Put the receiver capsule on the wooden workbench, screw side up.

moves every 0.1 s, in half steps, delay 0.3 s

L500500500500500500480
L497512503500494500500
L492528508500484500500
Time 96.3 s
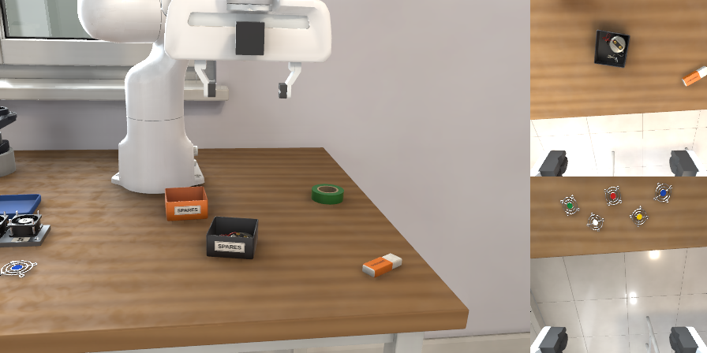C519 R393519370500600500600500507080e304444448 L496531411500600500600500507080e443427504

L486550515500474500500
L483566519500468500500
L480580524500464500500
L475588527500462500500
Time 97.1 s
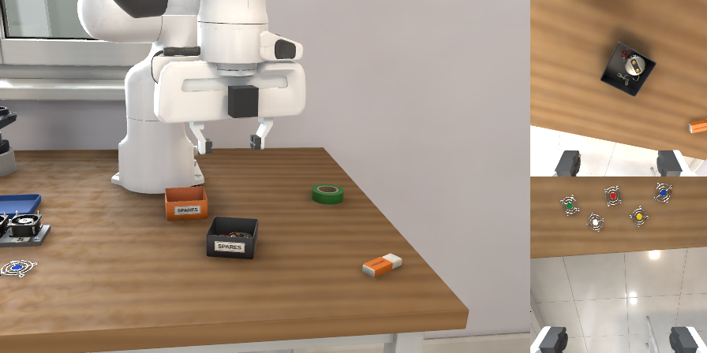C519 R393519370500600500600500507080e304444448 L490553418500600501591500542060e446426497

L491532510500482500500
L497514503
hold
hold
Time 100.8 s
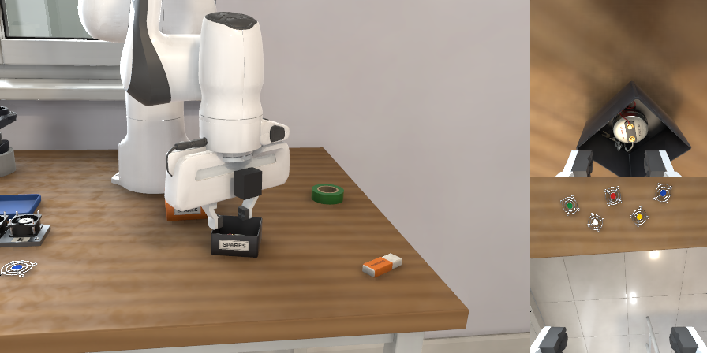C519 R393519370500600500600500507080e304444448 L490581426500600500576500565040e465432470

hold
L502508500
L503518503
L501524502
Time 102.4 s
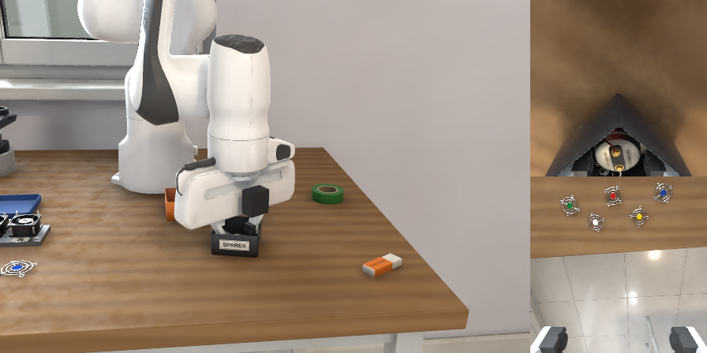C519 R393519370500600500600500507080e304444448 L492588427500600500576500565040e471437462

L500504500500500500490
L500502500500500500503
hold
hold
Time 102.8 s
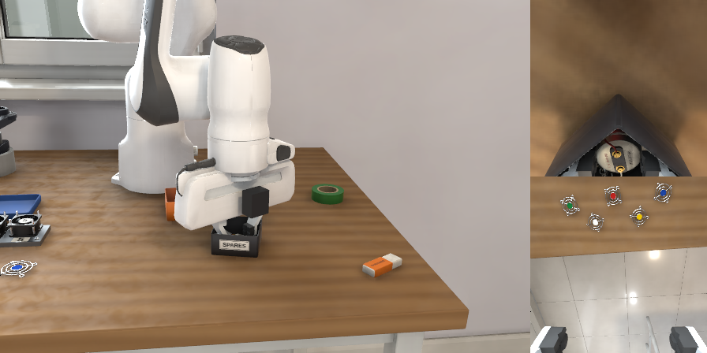C519 R393519370500600500600500507080e304444448 L492588427500600500576500565034e471437462

hold
hold
hold
L500500500500500500492
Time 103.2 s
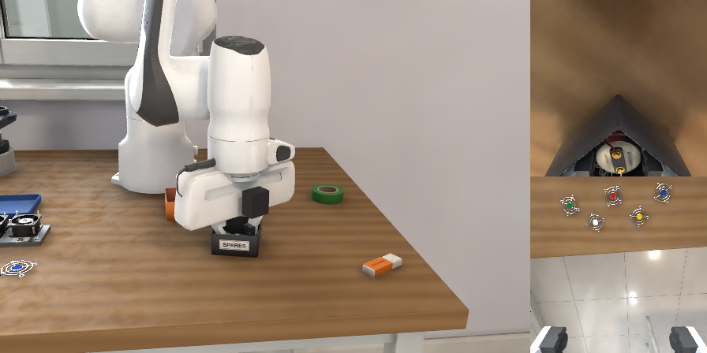C519 R393519370500600500600500507080e304444448 L492589427500600500576500565037e471437462

hold
hold
hold
hold
hold
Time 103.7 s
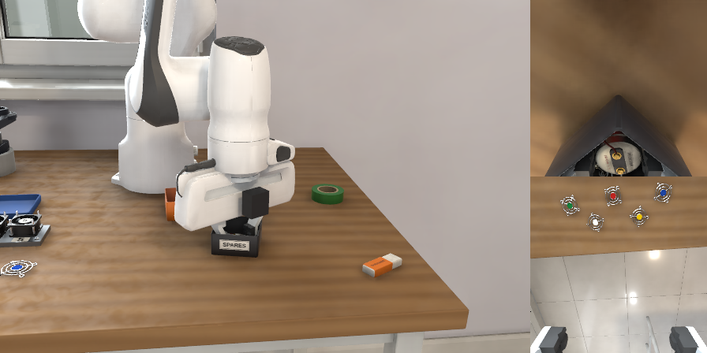C519 R393519370500600500600500507080e304444448 L492589427500600500576500565037e471437462

L500494500498500500492
L500486500
L500474500500500500500
L500464500
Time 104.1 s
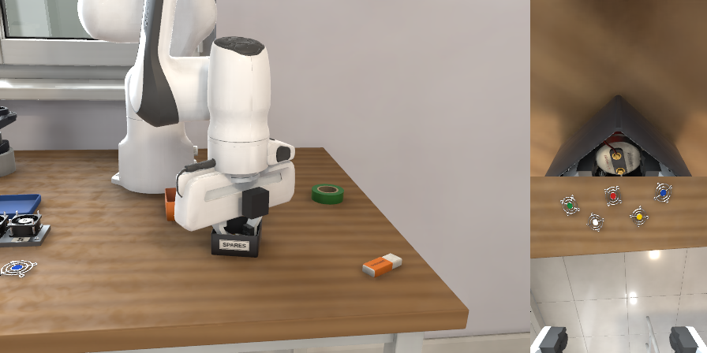C519 R393519370500600500600500507080e304444448 L492589427500600500576500565034e471437462

L499450498
L493436494
L485428486
L473426477
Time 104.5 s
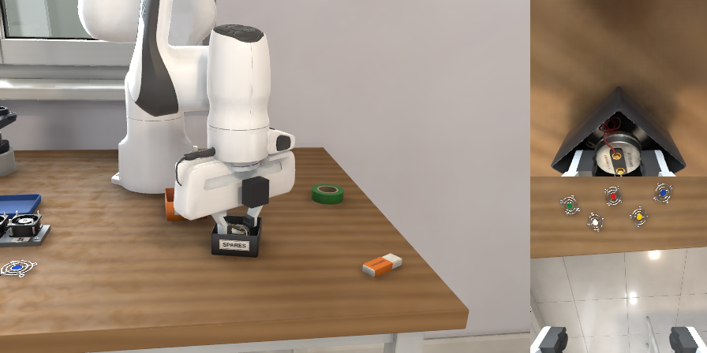C519 R393519370500600500600500507080e304444448 L492583427500600500576500565033e468434468

L468432472e430484561
L471444474
L481464483
L491484494
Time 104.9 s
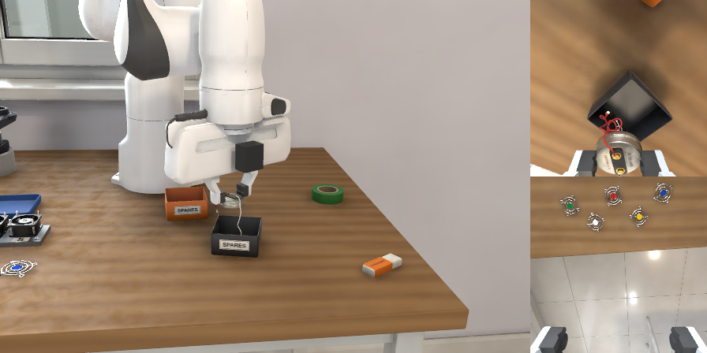C519 R393519370500600500600500507080e304444448 L489569424501600499575500566033e454427483

hold
L500500500
hold
hold
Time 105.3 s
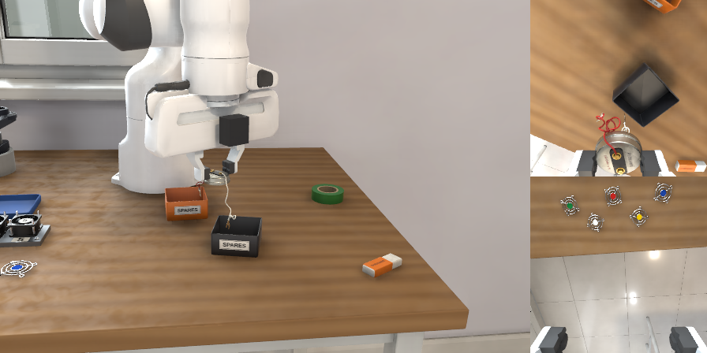C519 R393519370500600500600500507080e304444448 L485560421500600500576500565033e446426490

hold
hold
hold
hold
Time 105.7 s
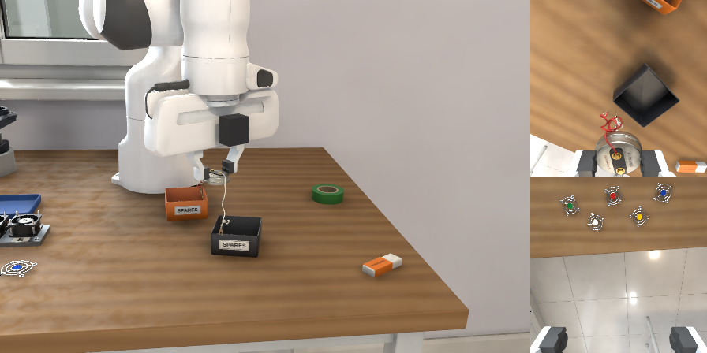C519 R393519370500600500600500507080e304444448 L485560421500600500576500565033e446426490

hold
hold
hold
hold
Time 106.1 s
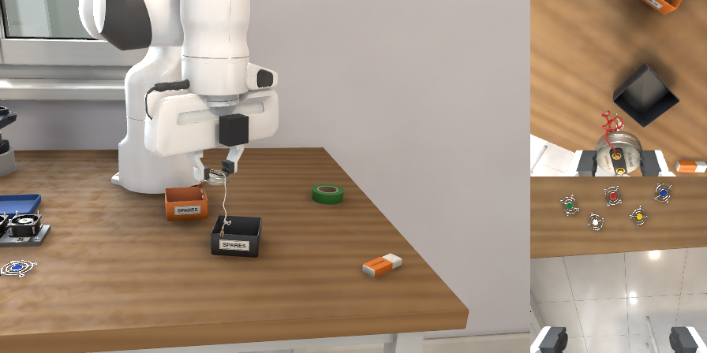C519 R393519370500600500600500507080e304444448 L485561421500600500576500565033e446426490

hold
hold
hold
hold
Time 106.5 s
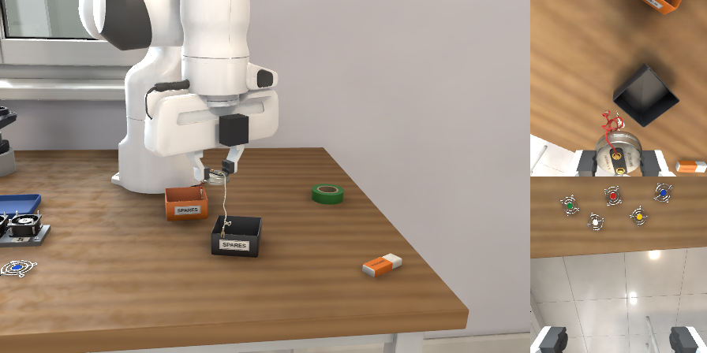C519 R393519370500600500600500507080e304444448 L485561421500600500576500565033e446426490

hold
hold
hold
hold
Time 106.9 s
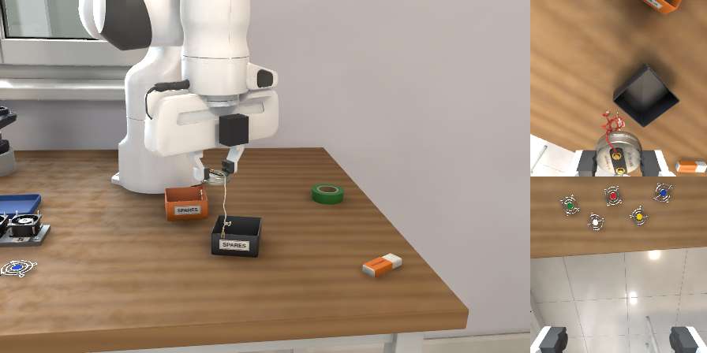C519 R393519370500600500600500507080e304444448 L485561421500600500576500565033e446426490

hold
hold
hold
hold
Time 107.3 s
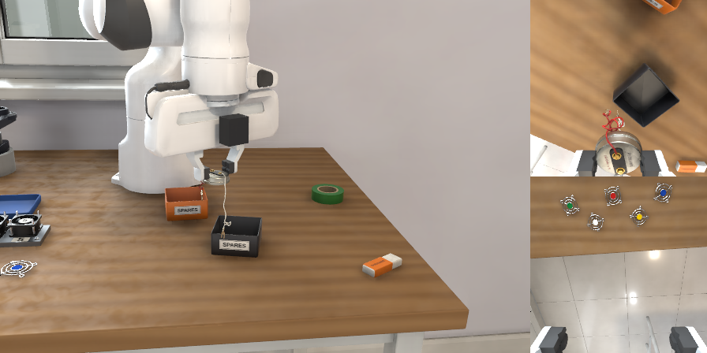C519 R393519370500600500600500507080e304444448 L485561421500600500576500565033e446426490

hold
hold
hold
hold
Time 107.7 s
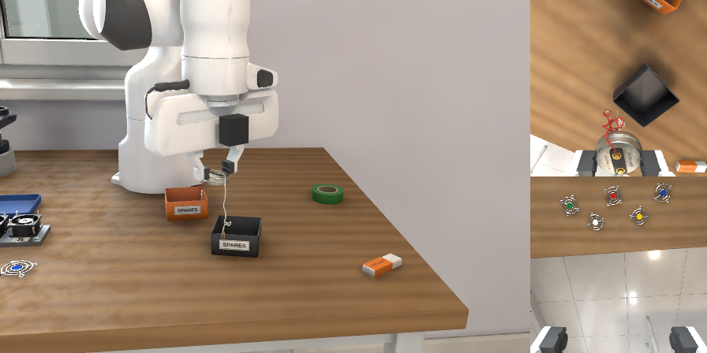C519 R393519370500600500600500507080e304444448 L485561421500600500576500565033e446426490

hold
hold
L497502497
L487510487
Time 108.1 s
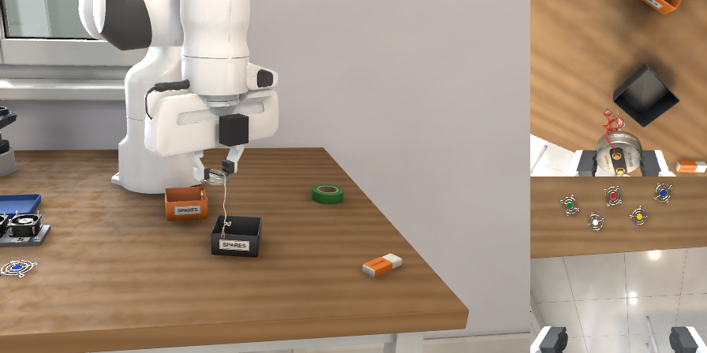C519 R393519370500600500600500507080e304444448 L485561421500600500576500565033e446426490

L473520475
L461532474
L454542477
L451550482
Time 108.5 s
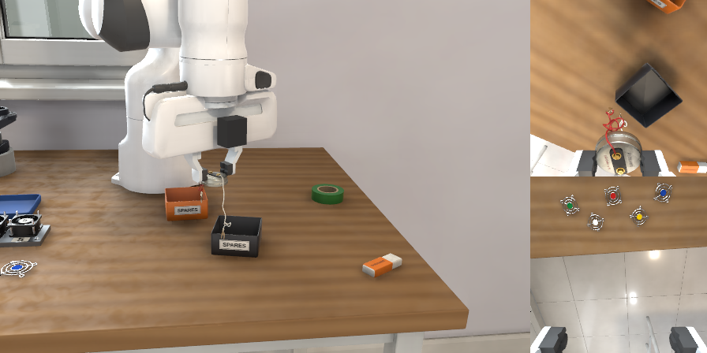C519 R393519370500600500600500507080e304444448 L484561419500600500575500566033e447426489

L452552484
L452552484
L453552482
L459552476
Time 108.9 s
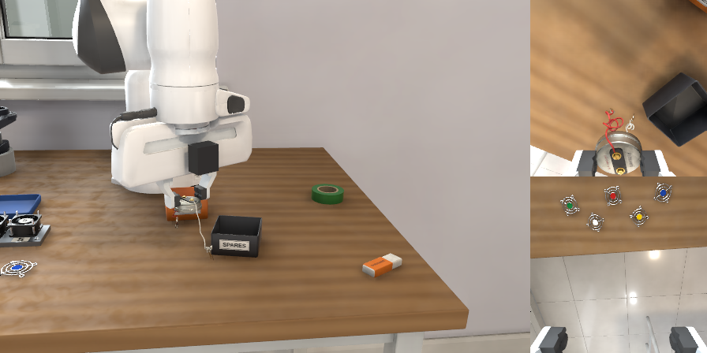C519 R393519370500600500600500507080e304444448 L474570414501600501575499566033e453428478

L466550471
L479538468
L493524469
L499516477
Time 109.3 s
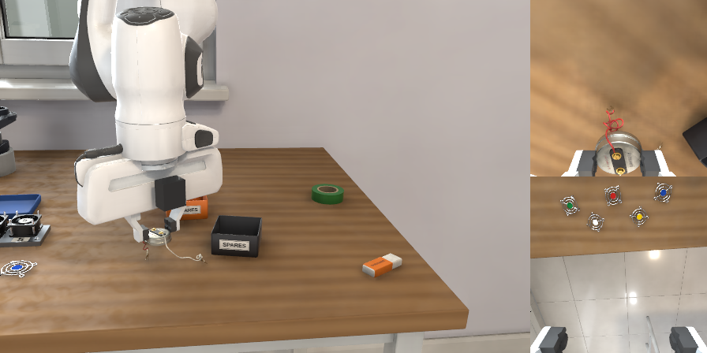C519 R393519370500600500600500507080e304444448 L464581410501600500575499566033e460434464

L499514485
L500510492
L501508496
hold
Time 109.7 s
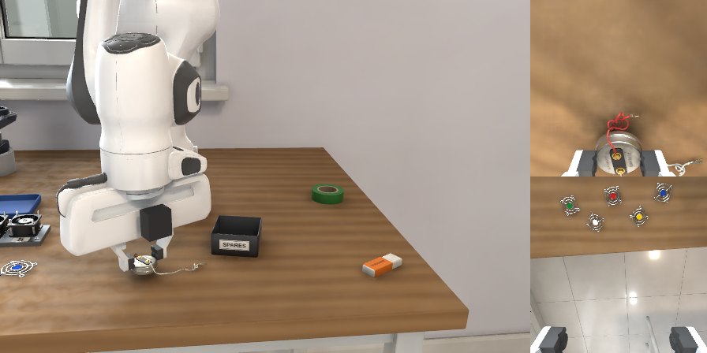C519 R393519370500600500600500507080e304444448 L462587404500600500576500565033e462439455

hold
hold
hold
hold
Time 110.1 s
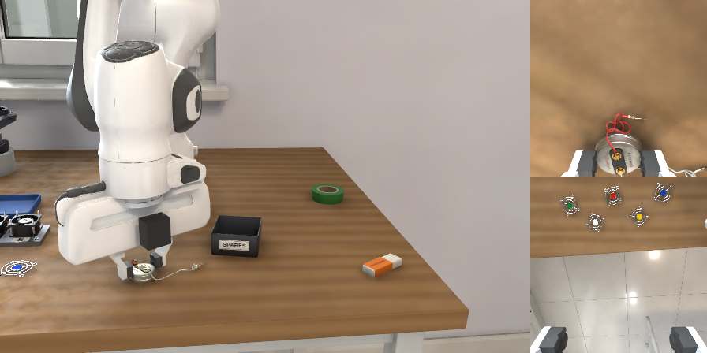C519 R393519370500600500600500507080e304444448 L462589403500600500576500565033e462440452

hold
L500500500500500500527
hold
hold
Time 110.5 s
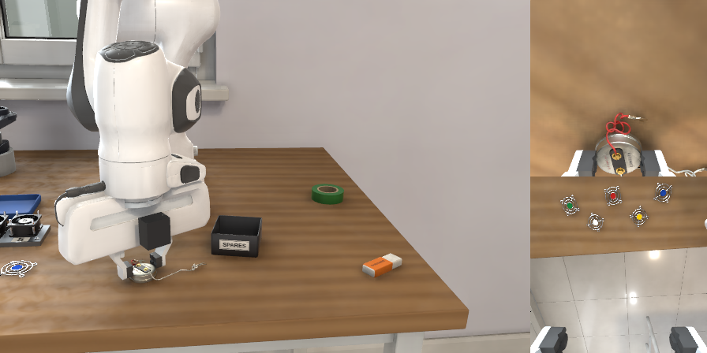C519 R393519370500600500600500507080e304444448 L461589403500600500576500565033e462440452

hold
hold
hold
L500496500
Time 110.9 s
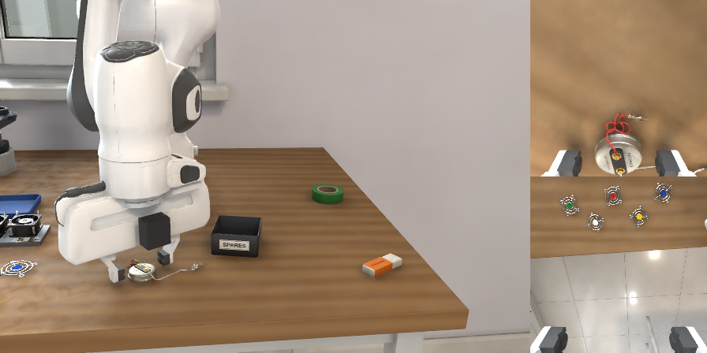C519 R393519370500600500600500507080e304444448 L461589403500600500576500565060e462440452

L500484500
L500468498
L500456498
L500444500
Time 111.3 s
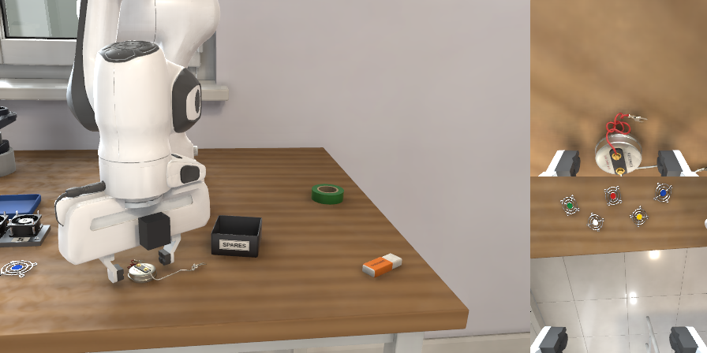C519 R393519370500600500600500507080e304444448 L461589403500600500576500565060e462440452

L500432500
L500428498
L500442502
L498460501
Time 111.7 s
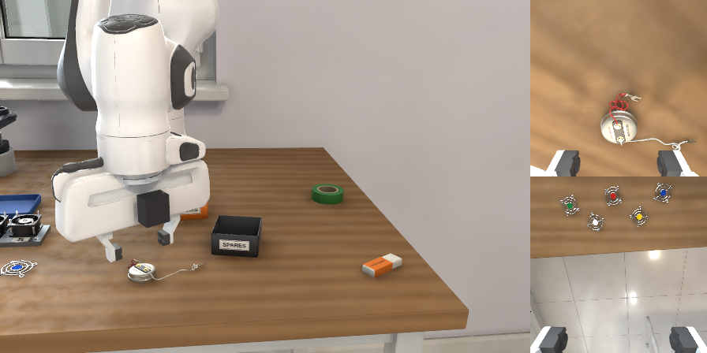C519 R393519370500600500600500507080e304444448 L461580403500600500576500565060e460435462

hold
L500496498
L500500500
hold
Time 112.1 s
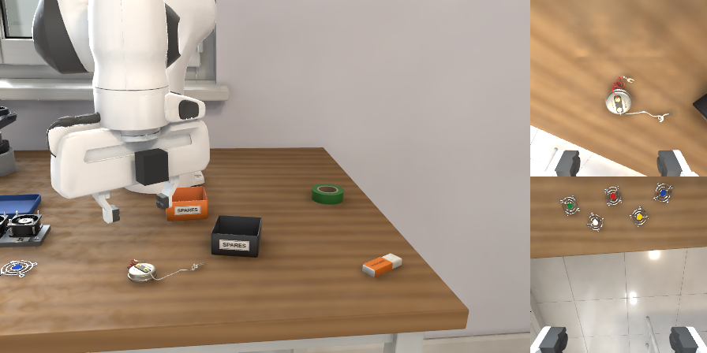C519 R393519370500600500600500507080e304444448 L461567403500600500576500565060e451429475

hold
hold
hold
hold
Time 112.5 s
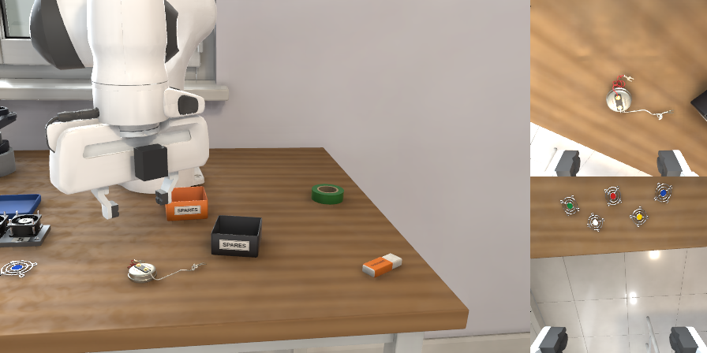C519 R393519370500600500600500507080e304444448 L461567403500600500576500565060e451429476

hold
hold
hold
hold
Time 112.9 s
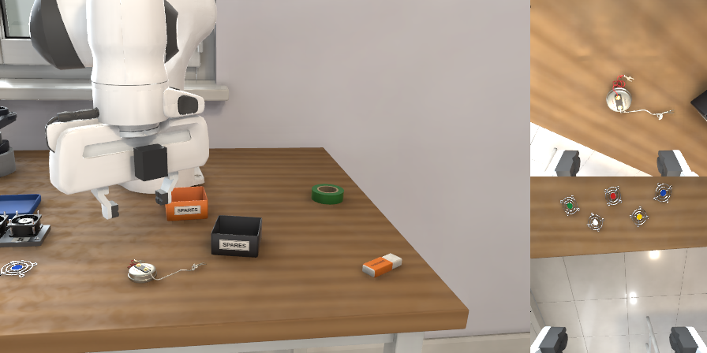C519 R393519370500600500600500507080e304444448 L461567403500600500576500565060e451429476

hold
hold
hold
hold
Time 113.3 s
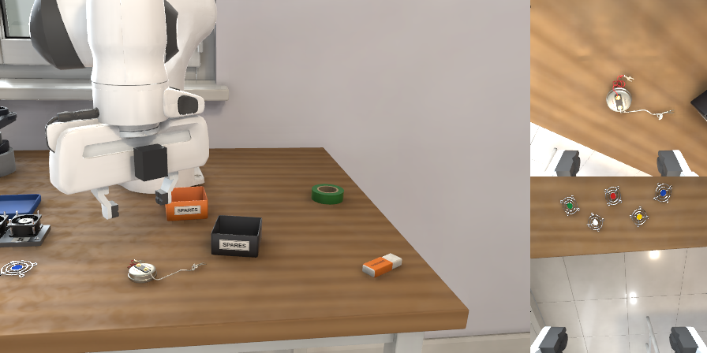C519 R393519370500600500600500507080e304444448 L461567403500600500576500565060e451429476

done
